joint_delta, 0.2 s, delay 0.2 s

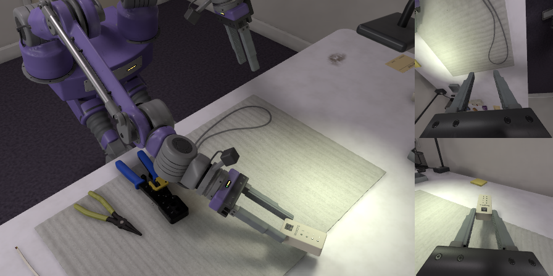R joints 6 56 99 69 27 105, 843 -164 56, 88 34 -34, 36 -93 0, 37. L joints -21 24 74 -22 70 102, 564 29 204, 27 21 -94, -94 26 -21, 45. Torso joints 160. Camera 1064 -558 679, -54 50 -68, 68 73 0

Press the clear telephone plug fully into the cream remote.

R501529518499504500463
